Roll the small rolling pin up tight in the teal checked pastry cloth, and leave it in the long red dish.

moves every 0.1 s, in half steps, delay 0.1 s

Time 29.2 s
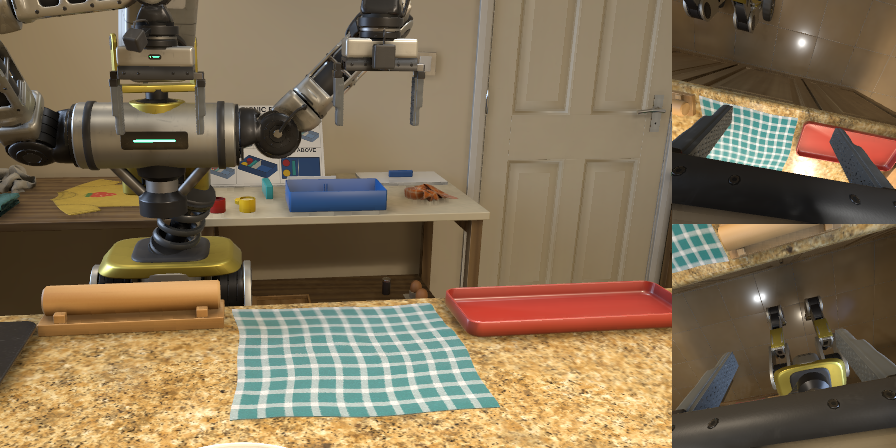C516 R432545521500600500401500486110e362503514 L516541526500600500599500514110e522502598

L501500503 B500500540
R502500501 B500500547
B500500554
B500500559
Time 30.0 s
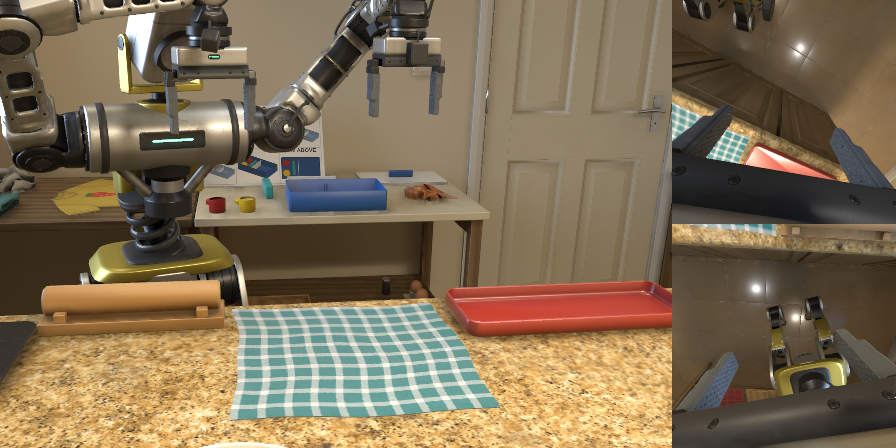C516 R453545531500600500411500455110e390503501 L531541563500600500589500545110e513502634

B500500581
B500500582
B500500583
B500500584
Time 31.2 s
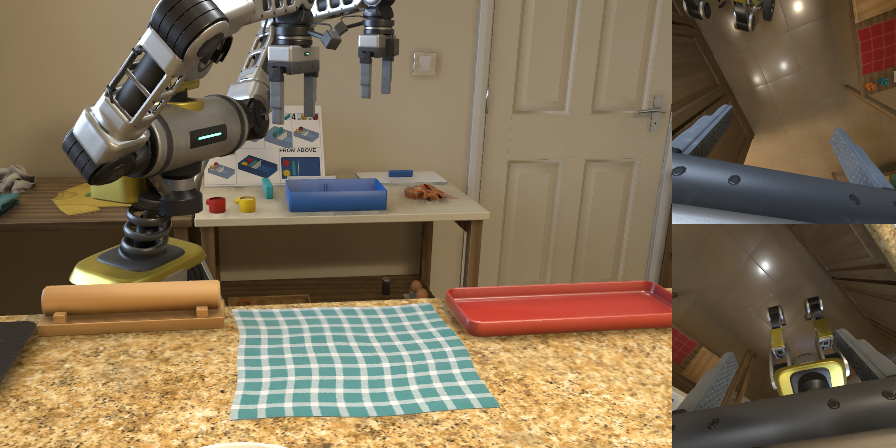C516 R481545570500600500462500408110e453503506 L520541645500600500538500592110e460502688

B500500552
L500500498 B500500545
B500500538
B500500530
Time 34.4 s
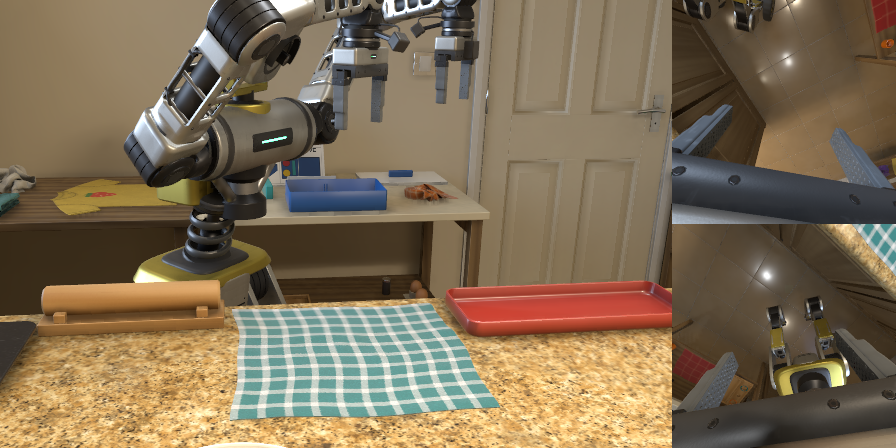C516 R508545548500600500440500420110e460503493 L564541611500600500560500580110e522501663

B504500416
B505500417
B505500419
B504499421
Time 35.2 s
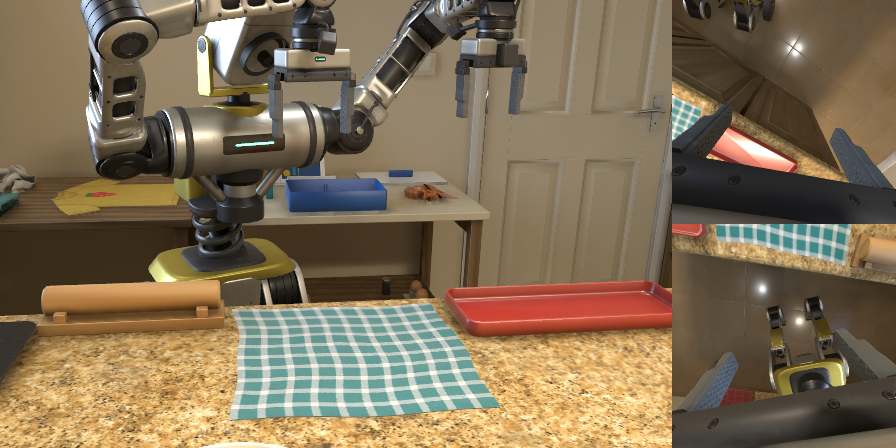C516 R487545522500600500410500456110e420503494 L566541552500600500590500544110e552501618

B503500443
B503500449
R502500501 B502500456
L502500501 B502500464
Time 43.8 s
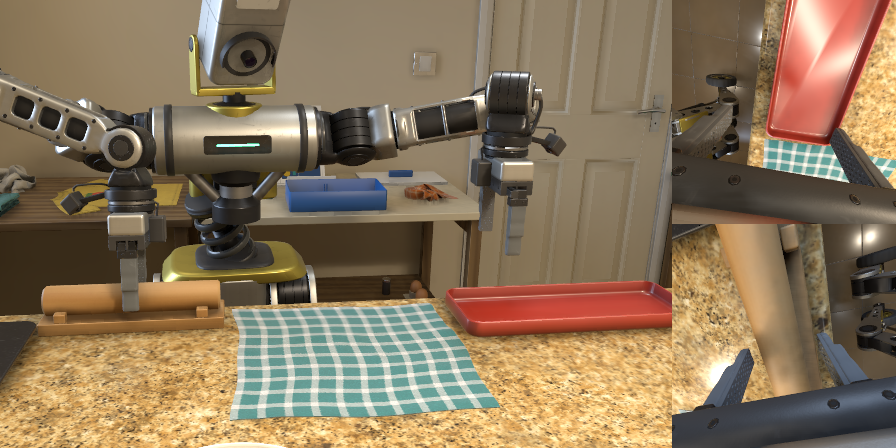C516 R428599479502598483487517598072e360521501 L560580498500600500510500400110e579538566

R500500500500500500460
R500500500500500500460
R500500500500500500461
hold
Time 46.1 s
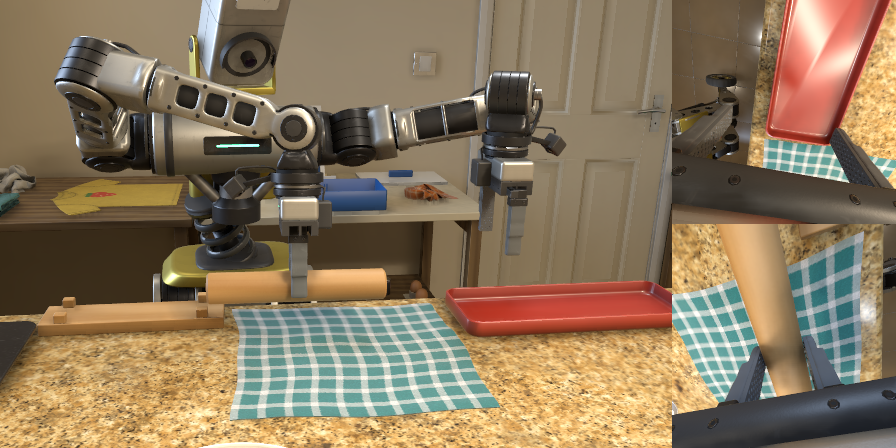C516 R492590469501599483490517598042e422522493 L560580498500600500510500400110e579538566

R582534484
R548552489
R516558495
R498542495
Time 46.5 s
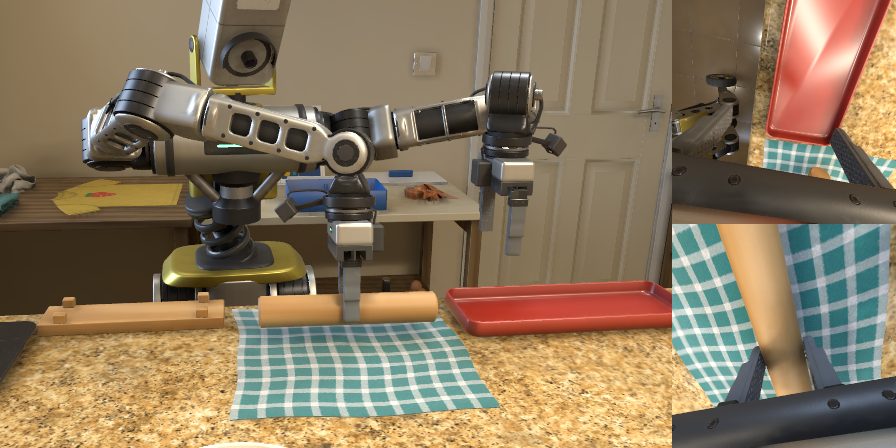C516 R504600467502598483490517598042e434532494 L560580498500600500510500400110e579538566

R496520498
R498506499
hold
hold
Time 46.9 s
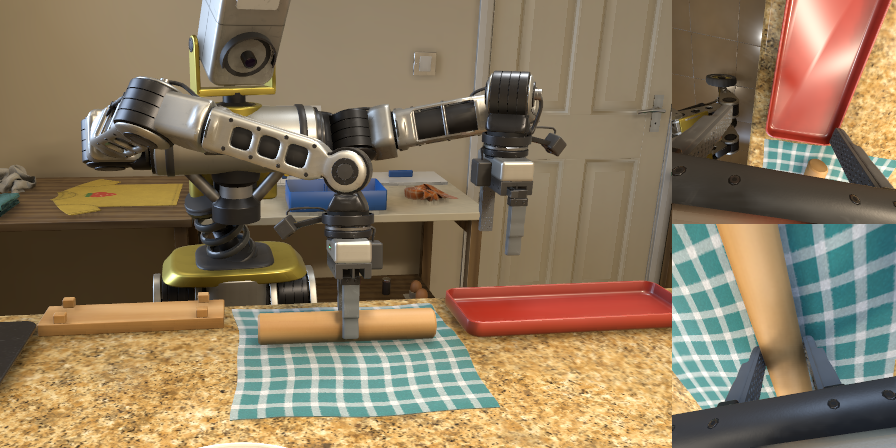C516 R503603466502598482490518598042e434533494 L560580498500600500510500400110e579538566

hold
R500502500500500500516
hold
hold
hold
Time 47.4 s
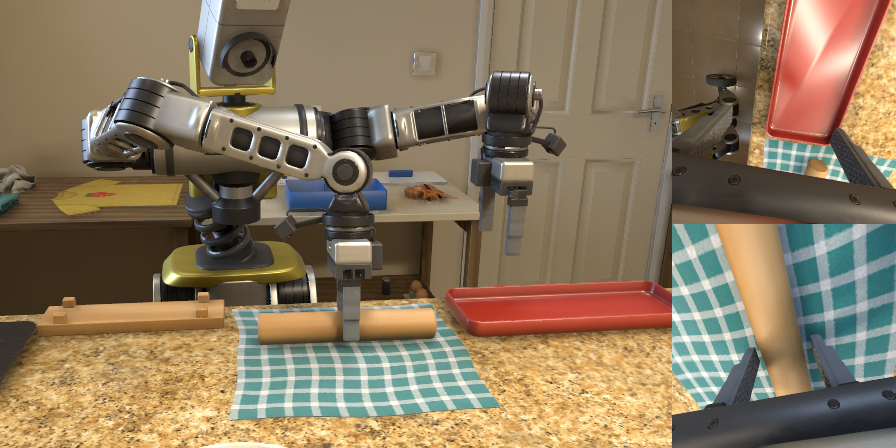C516 R503603466502598482490518598058e434533494 L560580498500600500510500400110e579538566

R500496500
R500480500
R498462499 L497502501500502500491
R494446504502502501500 L485506499
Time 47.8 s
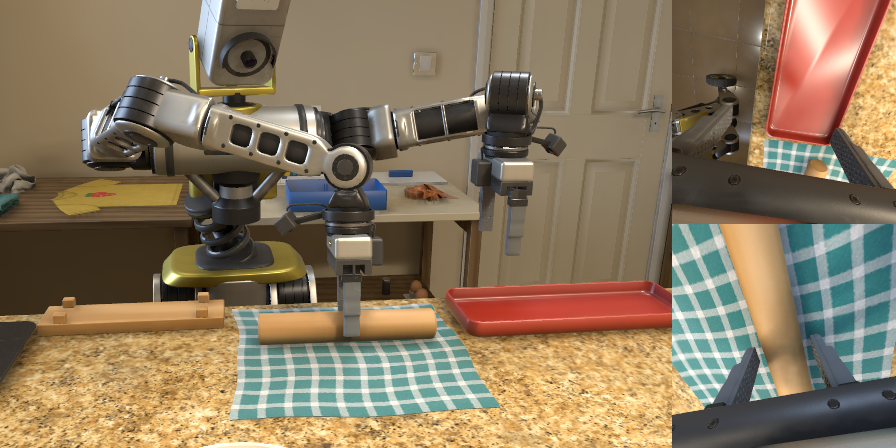C516 R503599466502598482490518598058e434531494 L560580498500600500509500400101e579538566

R482442513504502500493 L467512494500500500478
R454460533509500500500e451454495 L438520489
R429486551513500502487e426456487 L415528486500500500477e489484465
R416500560514500503500 L408532487e485480459
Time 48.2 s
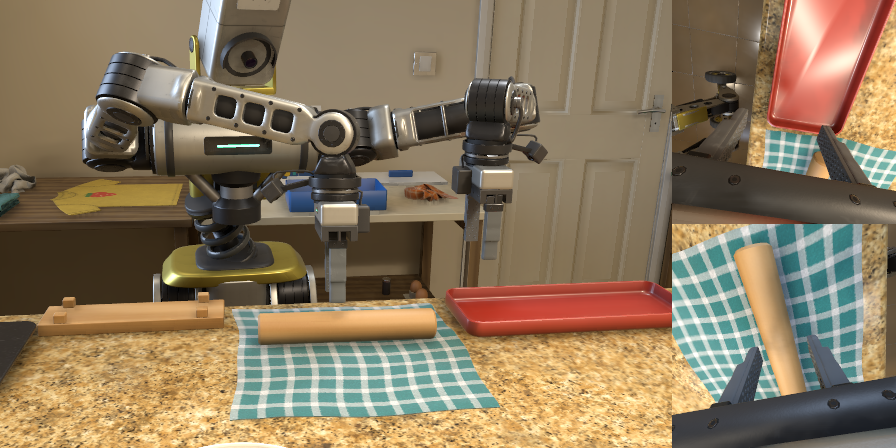C516 R494591473501599488491512599045e424523493 L548584496500600500509500400056e578536561

R416504565515500501495 L414536488499500502485
R418510564515500501500 L421546491
R427520559513500502500 L431556494
R451544544510500503500 L454564502
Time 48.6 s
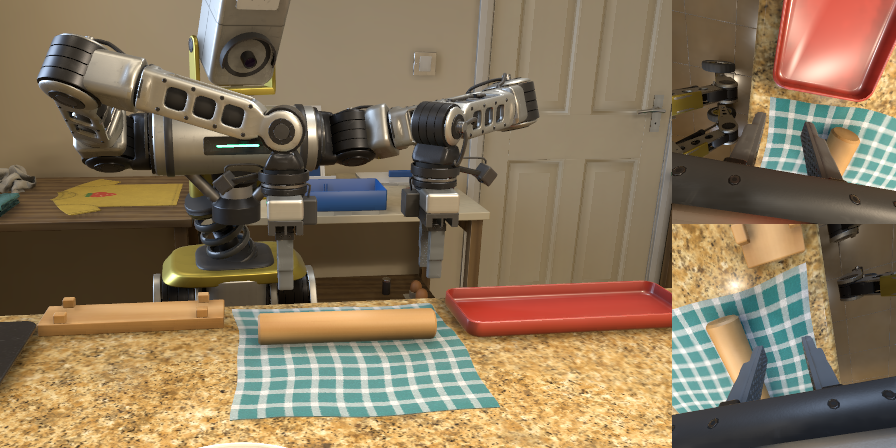C516 R477593486501600497491503600040e407519491 L531594494500600500509500400041e575535552

R477562528 L478564507
R492556516 L495550506
R496538507 L498530504
R499526502 L500516500
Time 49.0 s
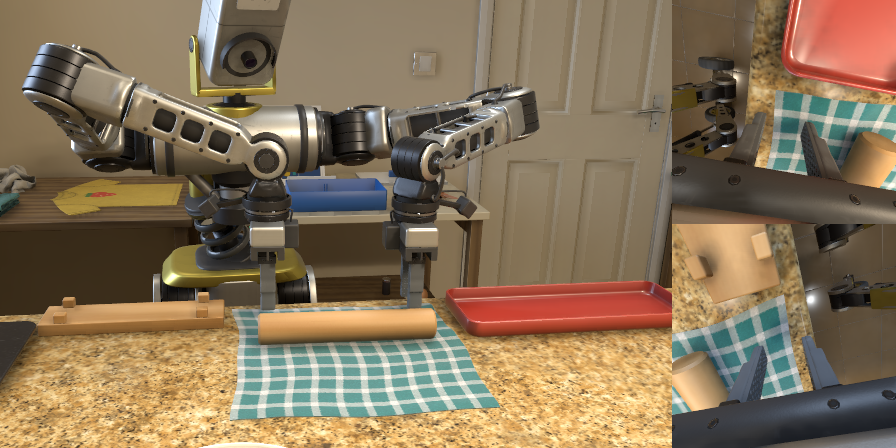C516 R474604490500600500491500600040e407523489 L528605495500600500509500400041e575539549

R500518500 L501508498
L503504499
R500504500
hold
hold
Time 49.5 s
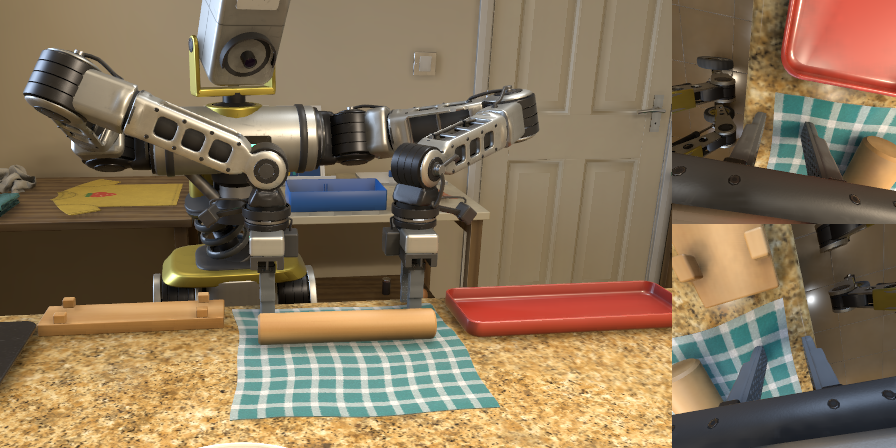C516 R474606490500600499491501600040e407524488 L528606495500600500509500400041e575539549

L500504500e498494499
L500506500
L500506500
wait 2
R501504498503500499493 L501506498503502499493
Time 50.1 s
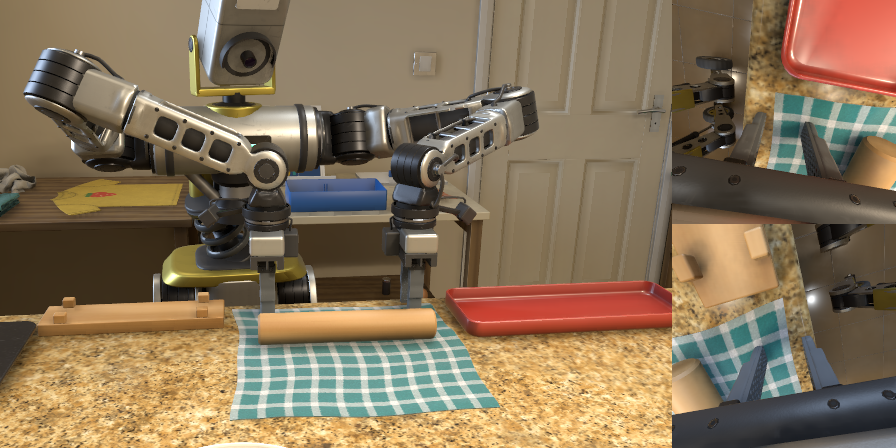C516 R474606490500600499491501600040e407524488 L528606495500600499509499400040e575538549

R500504496503500499486 L502504496503502499486
R501504494 L500504496502500501500
R500504496502500501492 L500504496502500501492
R501504494 L500504496
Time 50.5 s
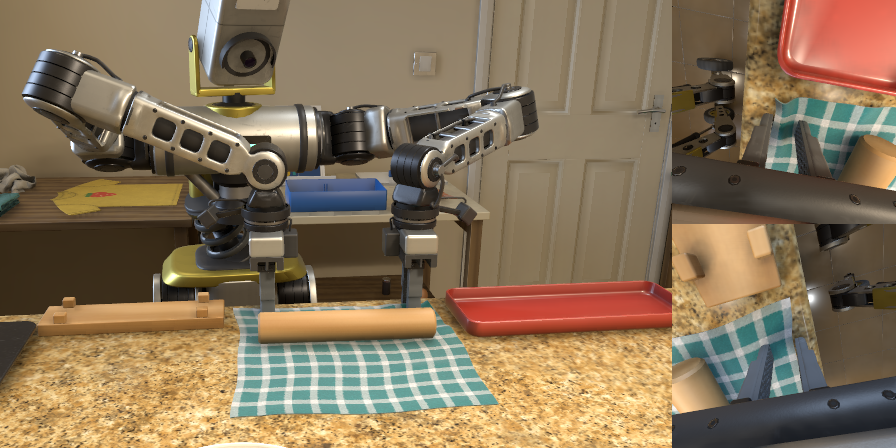C516 R474606489500600500491500600018e407525488 L528606494500600499509499400018e574538548

R498504495500500500493 L500504496500500500493
R498506495 L500504496
R500506496499500502496 L500504496500500500496
R499504493 L501504494
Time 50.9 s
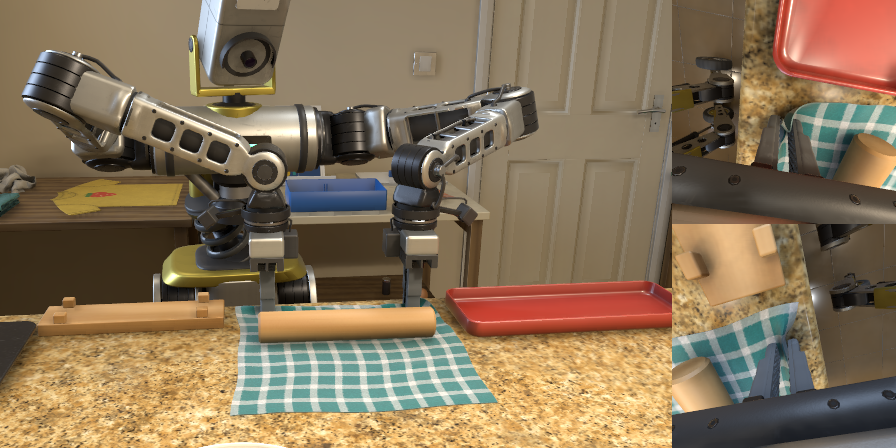C516 R474606489501600500491500600004e407525488 L528606494500600499509499400005e574538548

R499504493502500501495 L501504494502500501495
R499504493
R501504494 L502504496
L502504496
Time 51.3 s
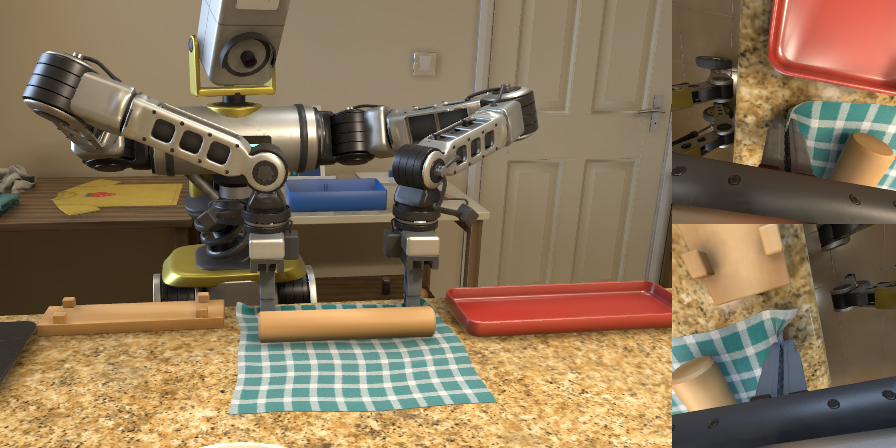C516 R474606488500600500491500600002e407525488 L528606493499600500509500400003e574538547

hold
hold
hold
R499494497 L500492500
R499480497e496484507 L499476497500500500500
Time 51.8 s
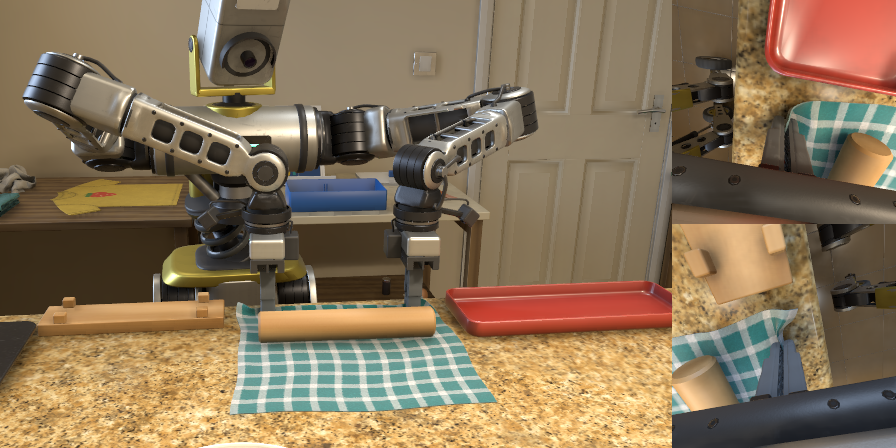C516 R474605487500600500491500600002e407525488 L528606492499600500509500400003e574538547

R500462491496500500500 L500458491496500498500
R500452487491500500500 L502448487492500498500
R503448477489500499500 L503446477489500499500
R504450466487500498500 L505448464487500500500
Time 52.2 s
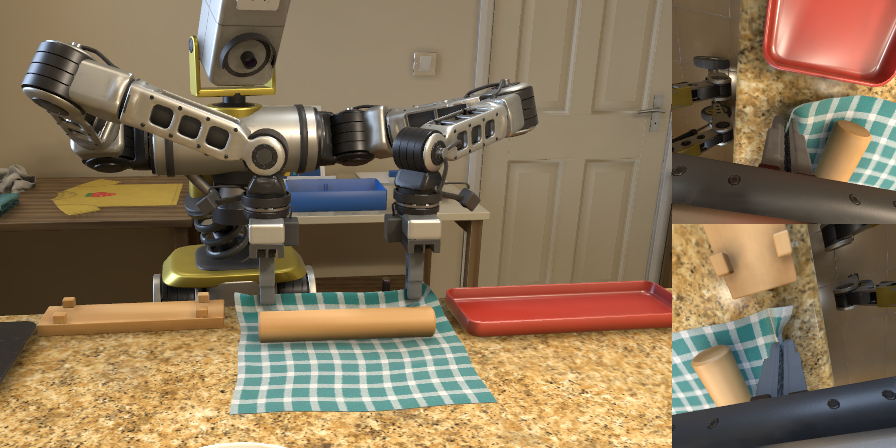C516 R474597485500600496491504600002e406520490 L528597490500600496509496400003e573535548

R505458455485500499500 L504456453485500499500e490478493
R504468448480500499500 L505466446481500497500
R505484442480500499500 L504482439481500497500
R507496438481500497500 L506496436480500499500
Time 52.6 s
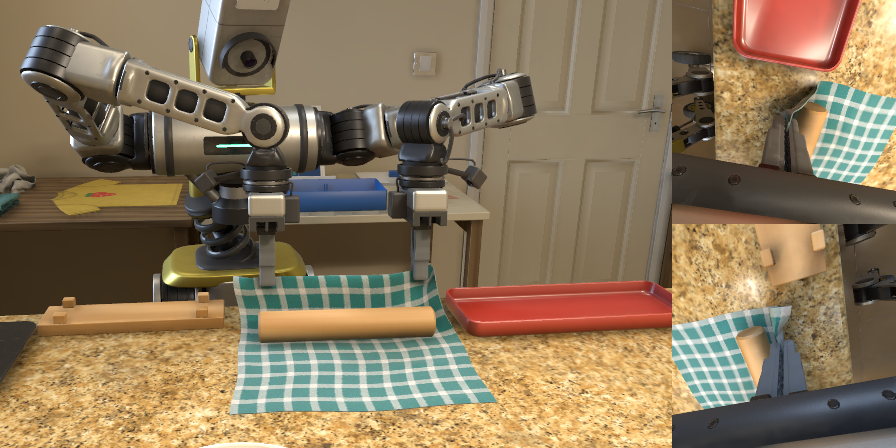C516 R475589475501599484491516598002e406516492 L529588480501599484509484402003e571532546

R508512441481500497500 L507514438480500499500
R507522447480500499500 L505528446481500497500
R505524455483500498500 L505528451483500498500
R505518460486500497500 L505520455485500499500
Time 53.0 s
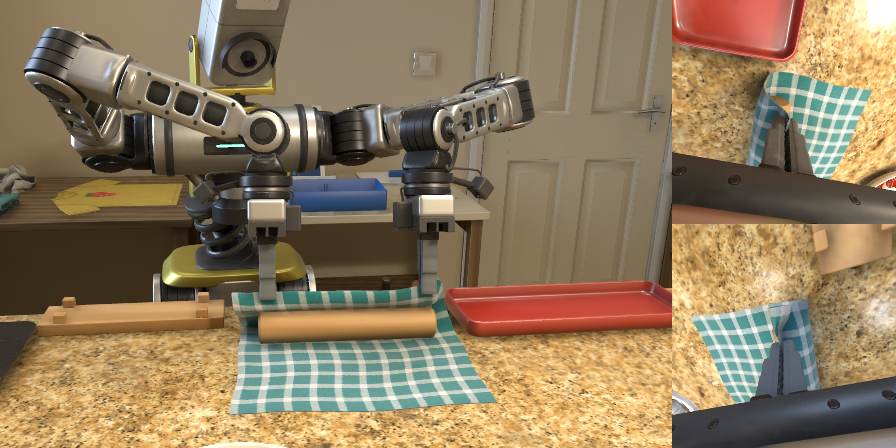C516 R477592463502596471491529595002e408518491 L530592467503596472508471405003e570535542

R501514467 L503512463e493500487
R502510474496500500512 L503510472496500500511
R501506480 L501504480
R501504489502498501510 L502500487500500500510
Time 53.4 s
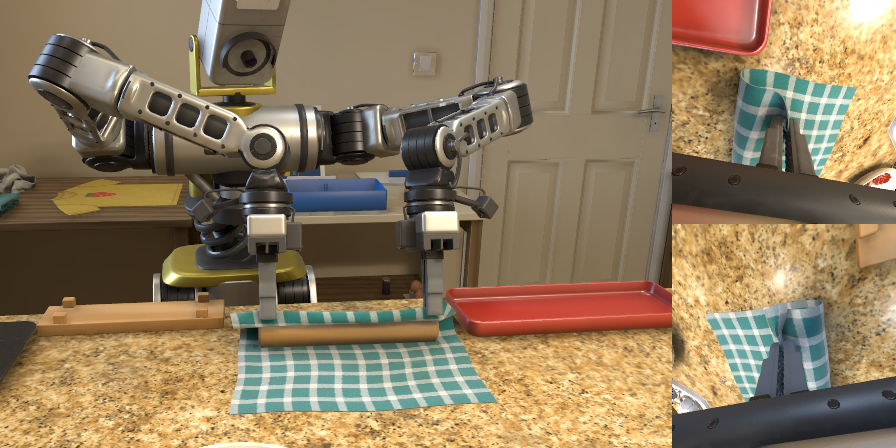C516 R477594456503594466492535593014e409520490 L531594460503594466508466406014e568535539

R501498489 L500492487
R499490488 L500484487
R494472495 L496472494
R482456504 L489466504
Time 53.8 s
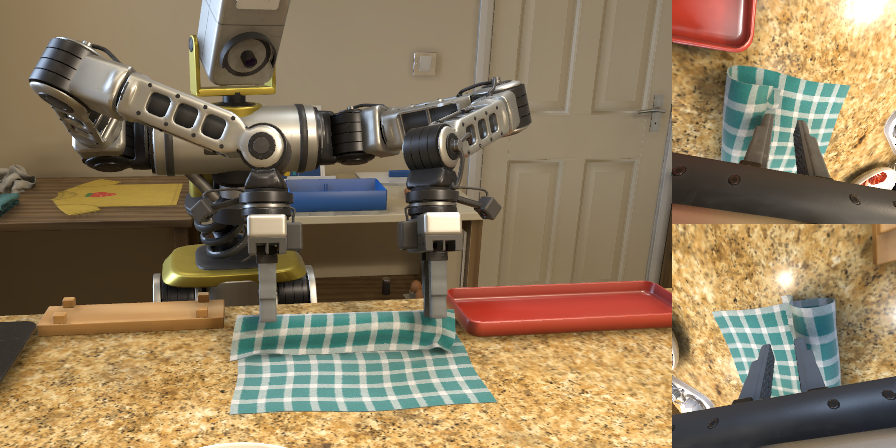C516 R477592454503594467491534594024e408520490 L531592457503594466508466406024e567534538

R454460524e453462517 L466478519504500500500
R429468538 L441492533509500500497
R416474542 L426502539511500501500
R413478543 L426506541511500501500e477482479
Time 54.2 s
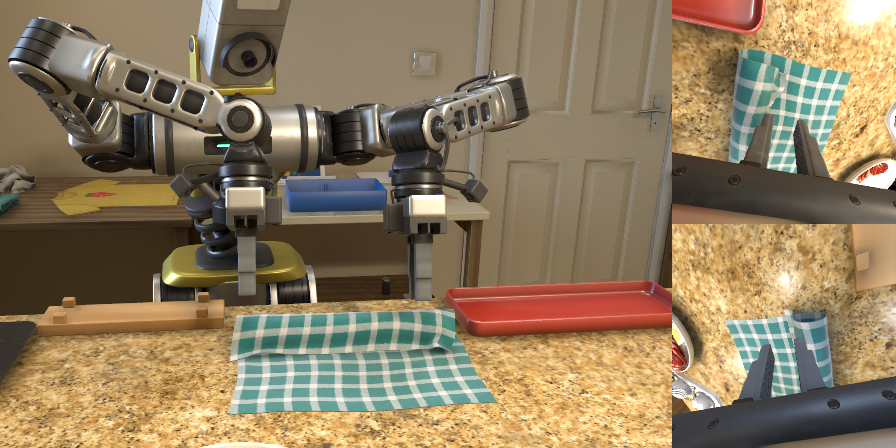C516 R466584459504594466491534594024e394512494 L522588462502595470508470405021e564531535

R413480543 L426510539511500501500e473482477
R413478543 L429510538511500501500e472486475
R413478543 L442508531508500502500
R416480542 L458506521506500501497
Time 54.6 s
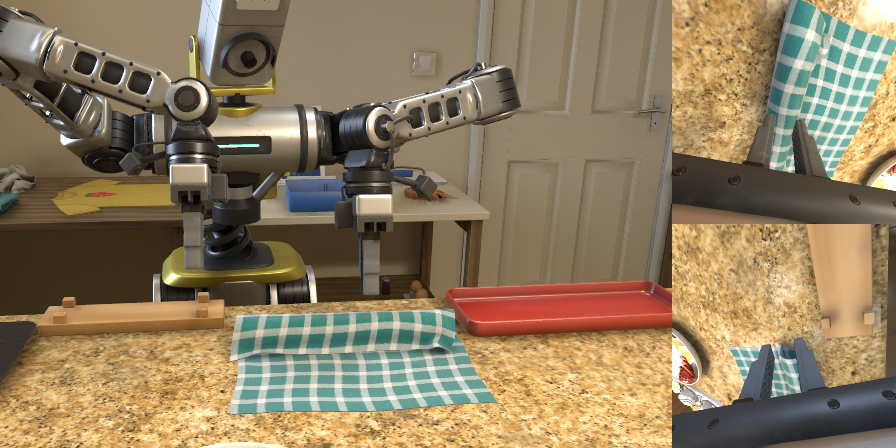C516 R448579469504594466491534594024e375509502 L507590470502597477509477403021e559528530

R428484535 L478504511504500500497
R446486526
R472492515
R490498506
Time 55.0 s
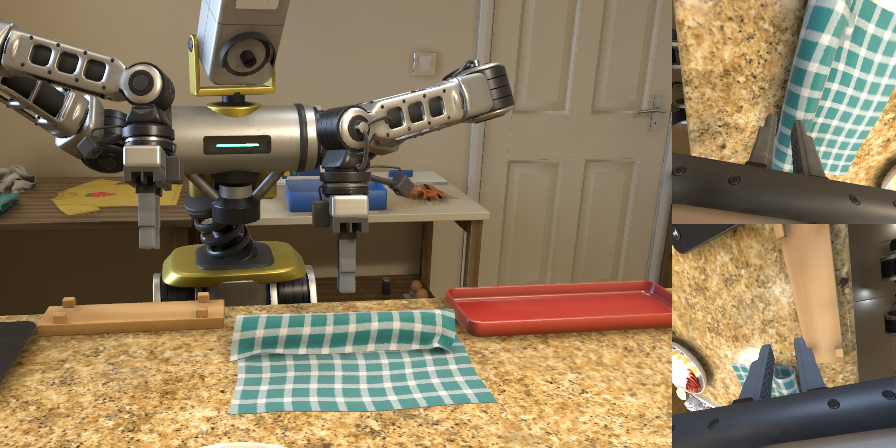C516 R434576476504594466491534594024e362511508 L503590473502598480509479403018e557528529

hold
hold
hold
hold
L498518504
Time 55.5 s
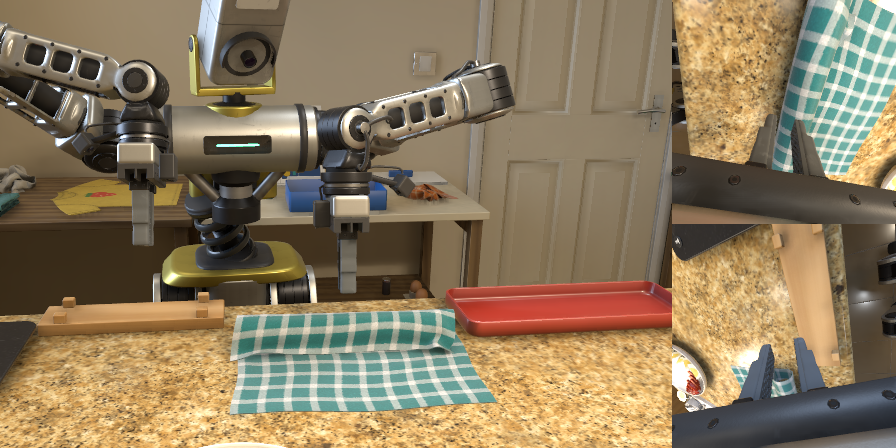C516 R433576476503594466491534594024e362511508 L503590472502598480509479403018e557528529

L495536506
L496534503
L500520496
L501506476
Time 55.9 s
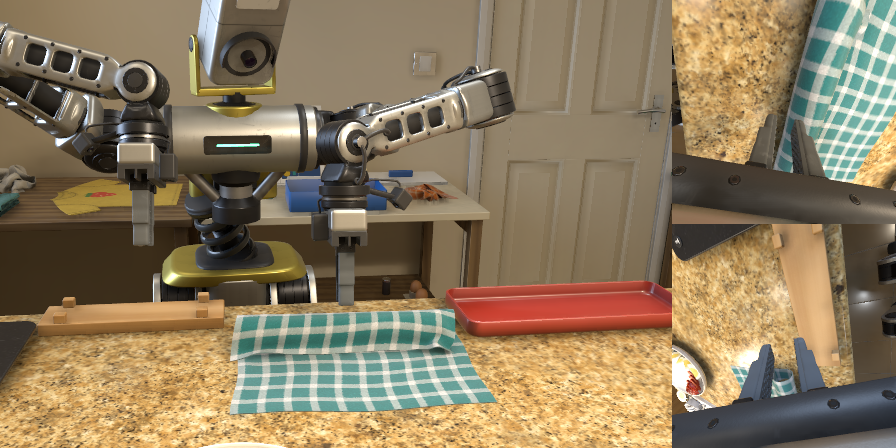C516 R433576476503594467491534594024e362511508 L502596473502598480509479403018e557531528

L502496456
R501500498 L505494446
L506496445e477502479
L506494445e474498480
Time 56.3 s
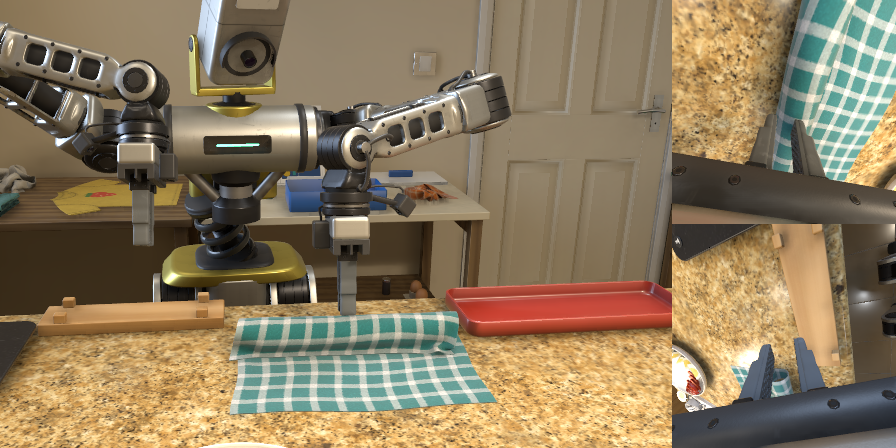C516 R433576476503594466491534594024e362511508 L503596464502598480509480402018e553532524

L505494446
L505494446
L504496444
L504502444
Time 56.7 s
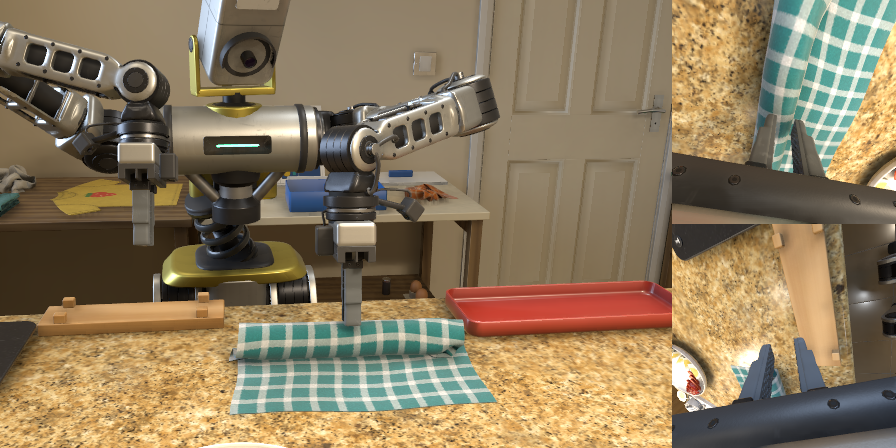C516 R434576476503594466491534594024e362511508 L504594452502598480509480403018e547533519

L504506444
L505508446
L505510451
L503498468
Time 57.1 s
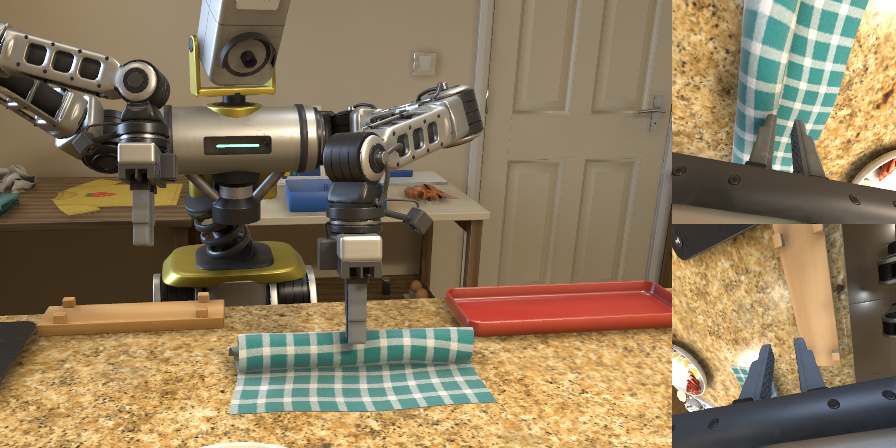C516 R434576476503594466491534594024e362511508 L505595440502598480509480402018e540537513

L502480487497500501500
L500464513494500499500e515474514
L497462537489500499500e536462530
L496476556487500498500e553466542
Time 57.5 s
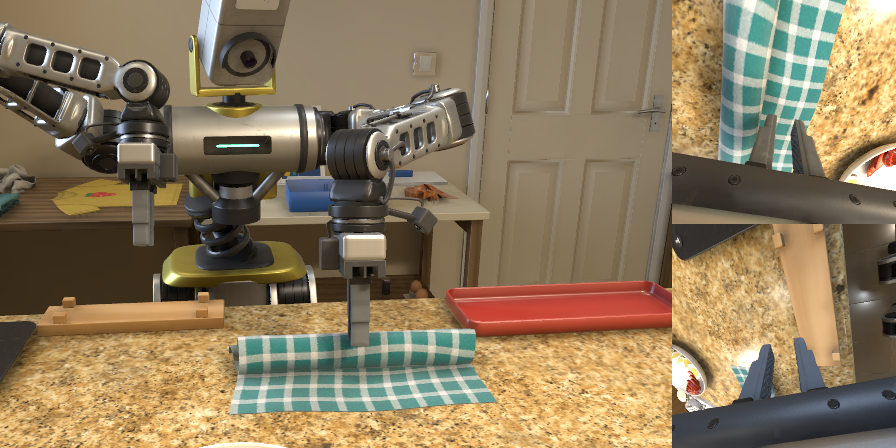C516 R434576476503594466491534594024e362511508 L505591440502597477509477403018e542533516

L495494567487500500500e556476544
L494510560487500500500
L496516543489500499500
L497514523
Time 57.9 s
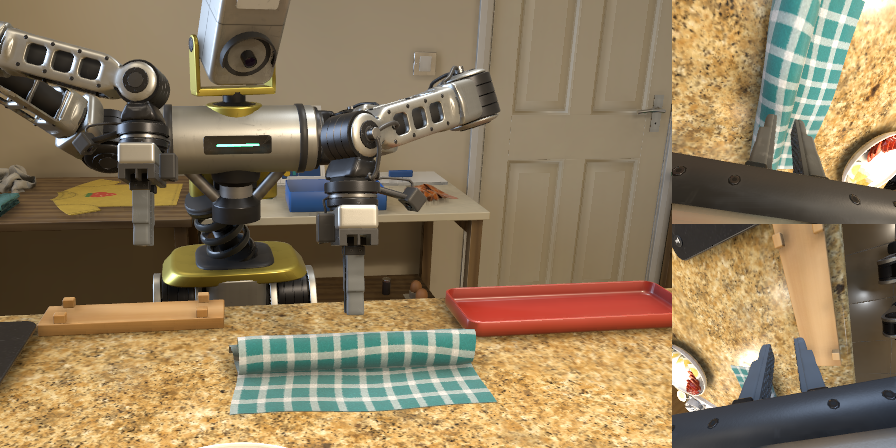C516 R434576476503594466491534594024e362511508 L504590452503594467508467406018e552530523

hold
hold
hold
L503518513
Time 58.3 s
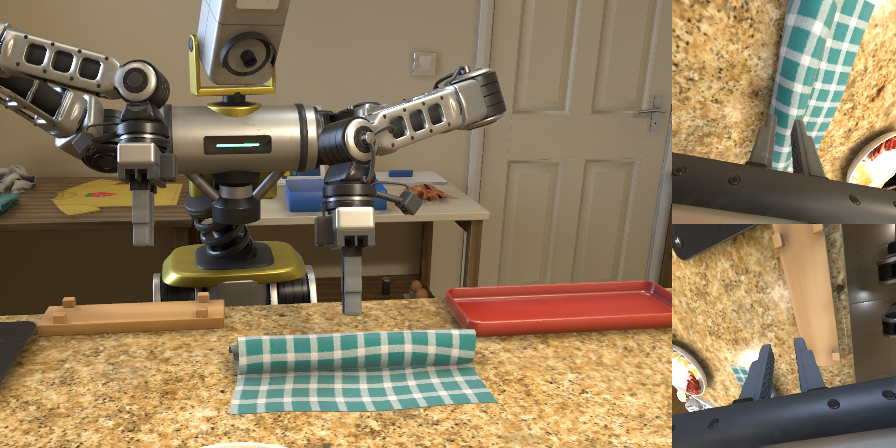C516 R434576476503594467491534594024e362511508 L504591454503594466508466406018e552530524

L505534525
L503534520
L501522503
L501506476
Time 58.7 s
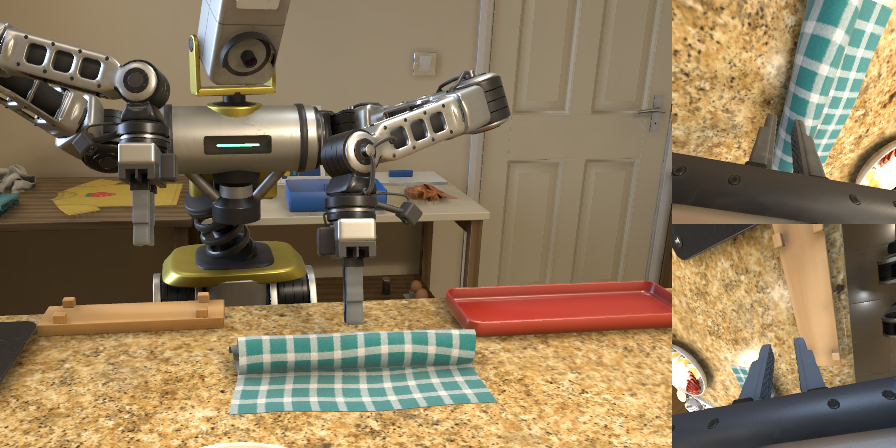C516 R434576476503594466491534594024e362511508 L505597458503594466508466406018e555532525

L505494455
L505492446e474500480
L506492445
L505492446
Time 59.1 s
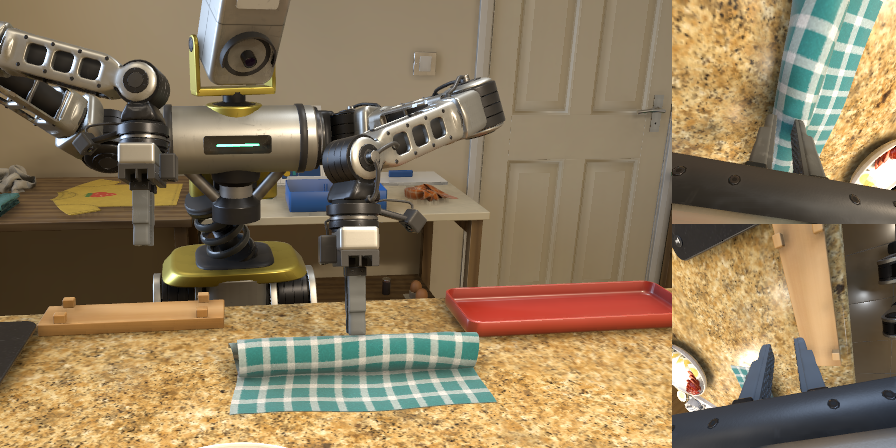C516 R434576476503594466491534594024e362511508 L505596448503594466508466406018e550533520

L505490446
L505492446
L503494445
L504498444
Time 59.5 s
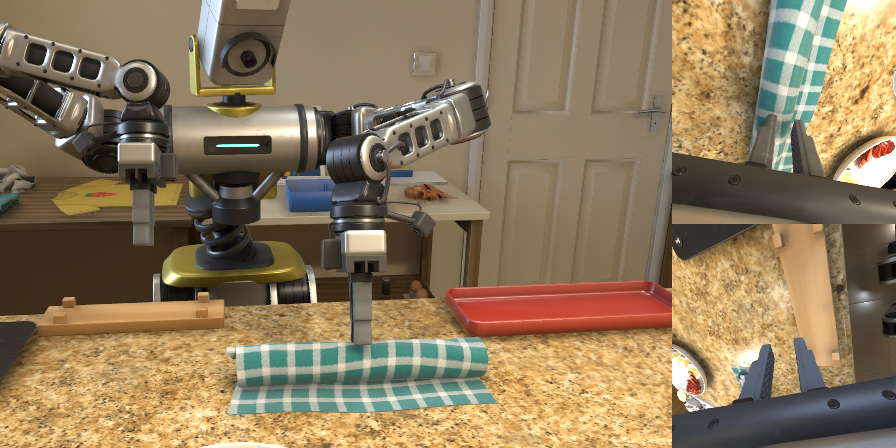C516 R434576476503594466491534594024e362511508 L506593437503594466508466406018e543535515

L505504442
L506510445
L505512451
L503498468
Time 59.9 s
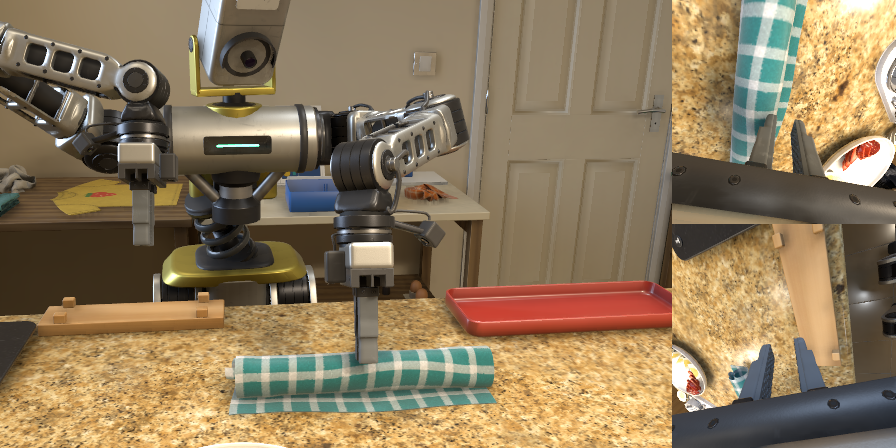C516 R434576476503594466491534594024e362511508 L508595425503594467508467406018e533541509

L500480487498500499512
L499470502
L500470513498500499519e513476509
L498482530e533470519
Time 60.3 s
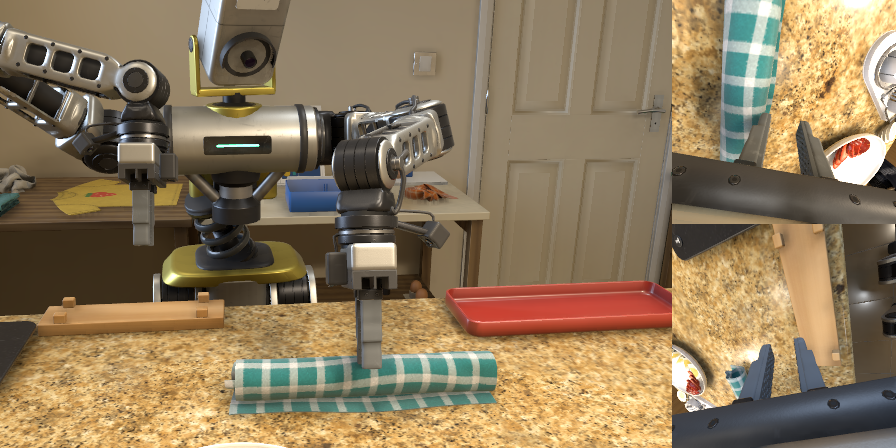C516 R434576476503594466491534594024e362511508 L508591423503594466508466406044e532538509

L495494549500498500519
L495500558
L495500554
L497500532
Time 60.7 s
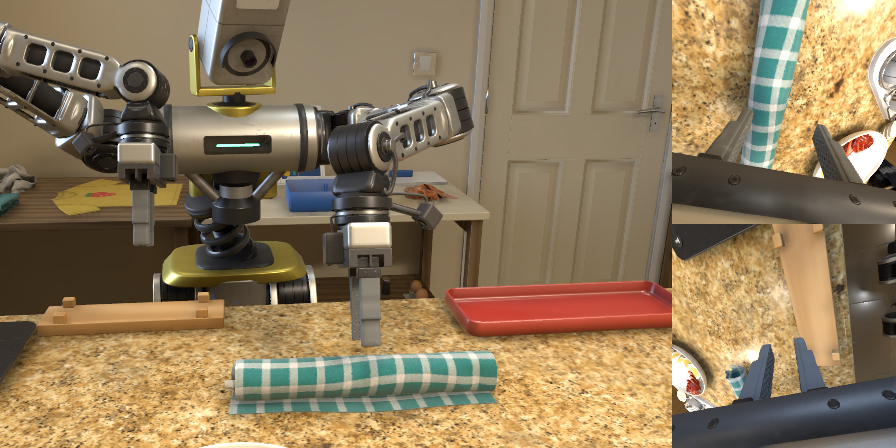C516 R434576476503594467491534594024e362511508 L507589433504594466509465407068e542534515

L498500513
R500500500
hold
L501500498
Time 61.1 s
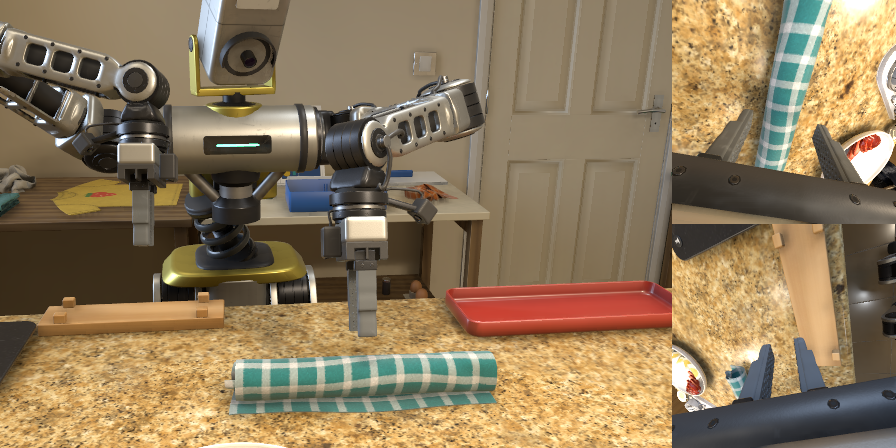C516 R434576476503594467491534594024e362511508 L506589436503594466509466407068e543533516

L499508497
L498518495
L498532490
L497542487
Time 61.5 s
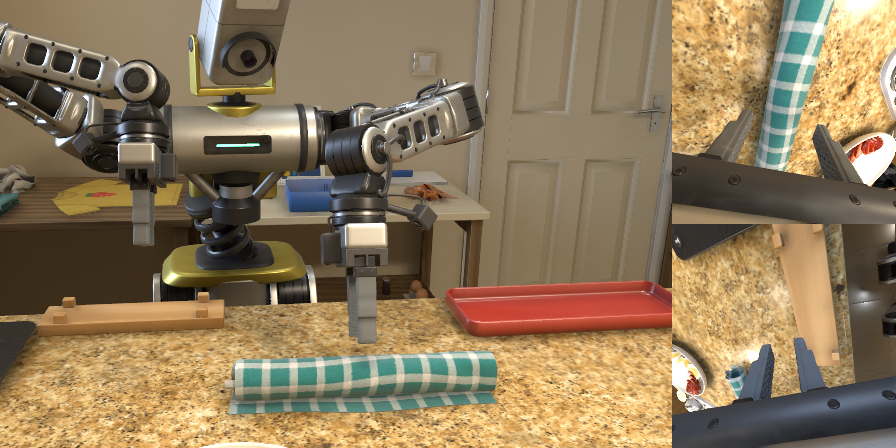C516 R434576476503594466491534594024e362511508 L506593435503594466509466406068e542535515

L498544486
L500538487e490514493
L500528491
L501516494
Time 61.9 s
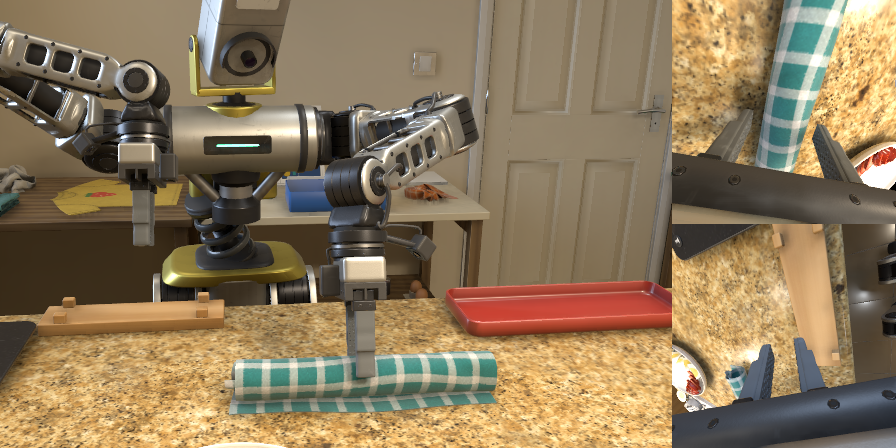C516 R434576476503594466491534594024e362511508 L506601432503594466509466406068e540539513

L501508498
hold
L500500500
L500500500500500500462
hold
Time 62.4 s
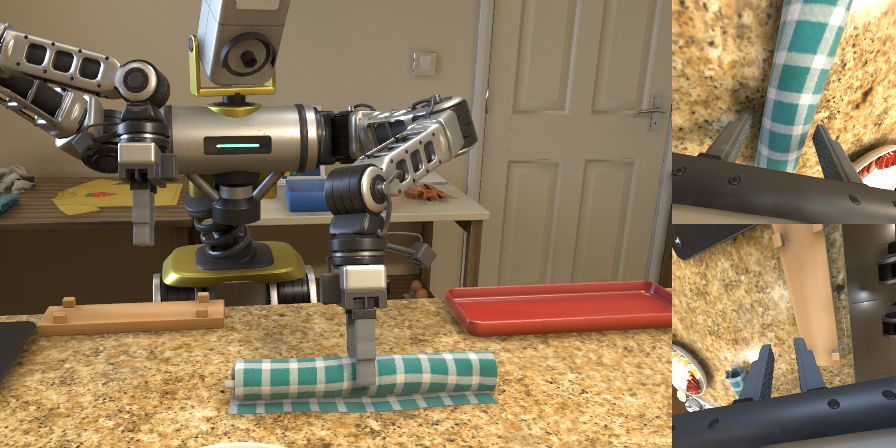C516 R434576476503594466491534594024e362511508 L506602432503594466509466406068e540540513

hold
hold
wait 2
L500486504
L500468509
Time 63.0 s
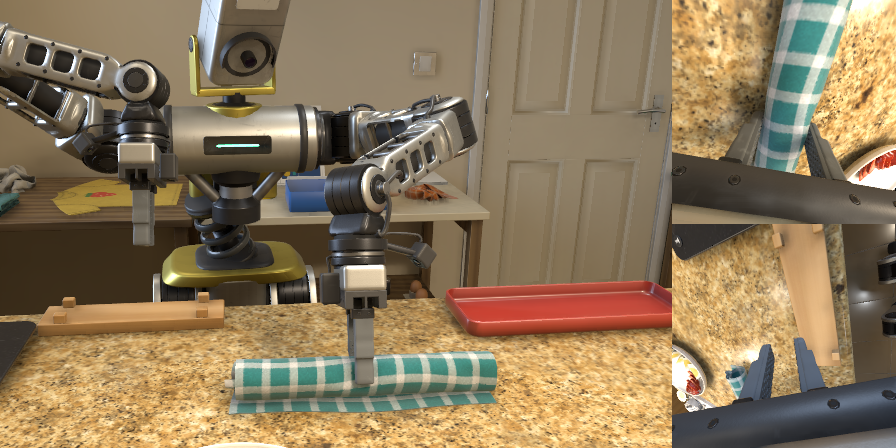C516 R434576476503594467491534594024e362511508 L506601432503594466509466406046e540539513

L501438516
L507418526502500501500
L532424539508500502500
L559444548514500503500e540470536
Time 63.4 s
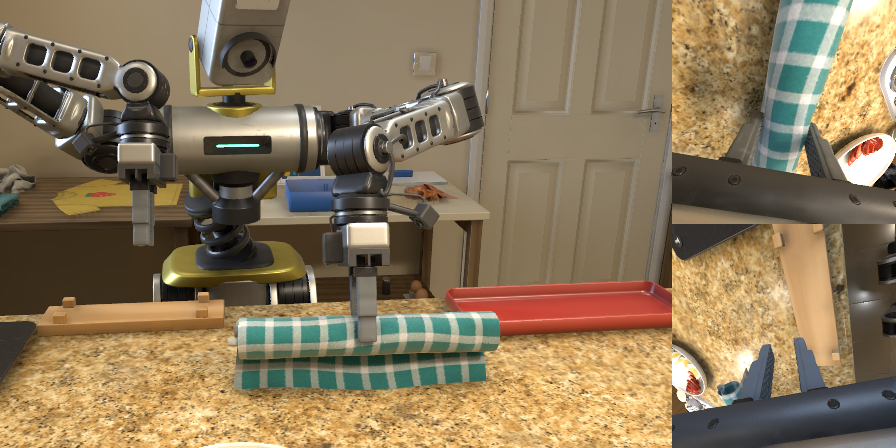C516 R433576476503594466491534594024e362511508 L509587438503595468509468406046e544533517

L581470552521498504500e544484536
L592488553523498503500e545498534
L596498553524500501500e544504533
L596500553524500501500e538506531
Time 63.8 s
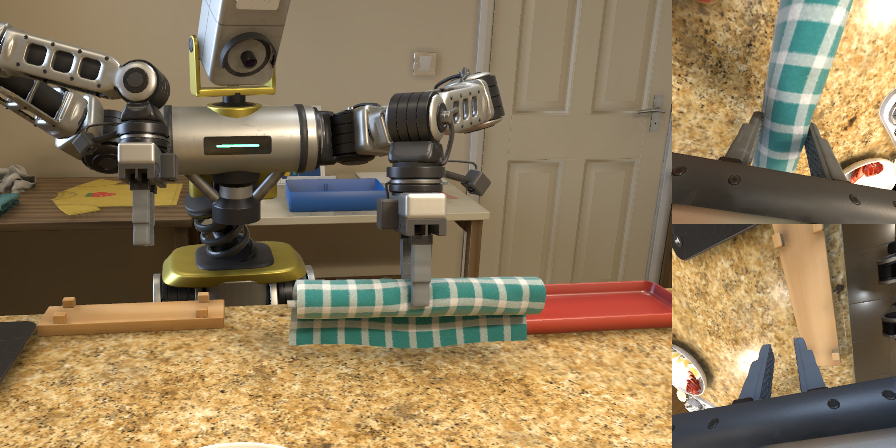C516 R434576476503594466491534594024e362511508 L528583449501599484510484402046e554531525

L595498555524498501500e533506528
L595498555523498503500e529506526
L596498553523500503500e526508524
L594498552524500501500e520508519
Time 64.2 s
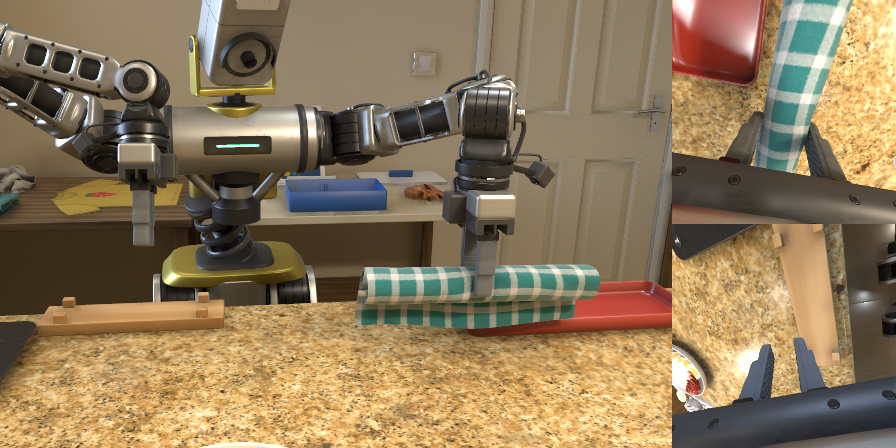C516 R434576476503594467491534594024e362511508 L549583461499600501510501401046e561533531

L594498554524500501500e514504512
L594498554523500503500e512506508
L596496553523498503500e507508504
L594498552524498501500e500510496
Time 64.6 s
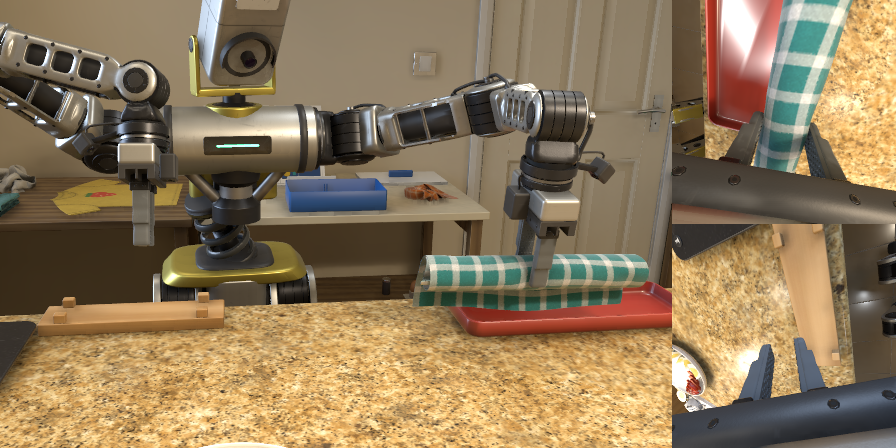C516 R434576476503594466491534594024e362511508 L569583472497598519511519402046e564534533

L591502551524500501500e493512487
L582508546521500502500e489516481
L554516530513500500500
L524522514507500499500
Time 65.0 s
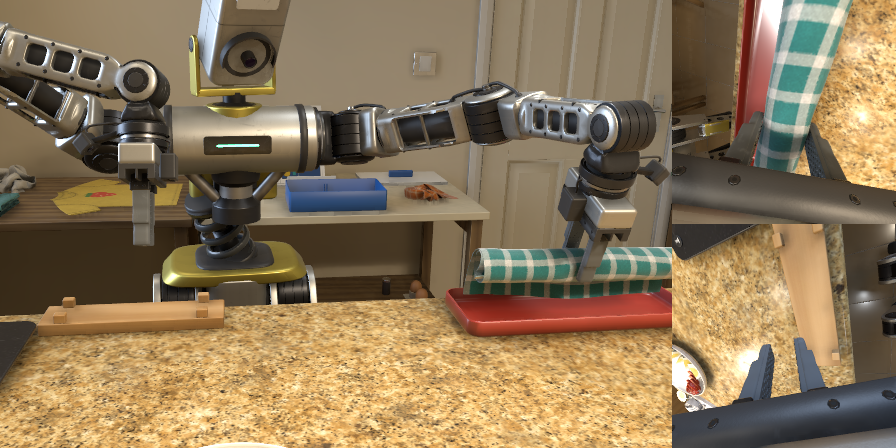C516 R434576476503594466491534594024e362511508 L586585481495594533510533406046e563538531

L507516504
hold
hold
hold
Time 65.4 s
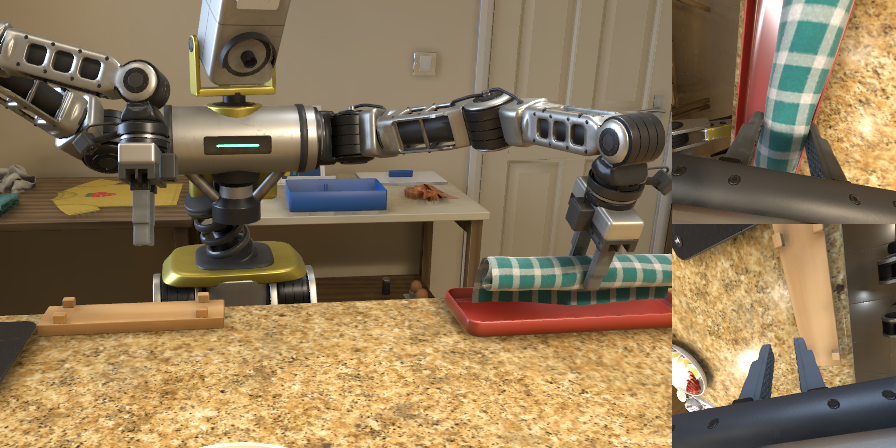C516 R434576476503594466491534594024e362511508 L587587482496594534511534407046e562539530

hold
hold
L501500489
L501506480
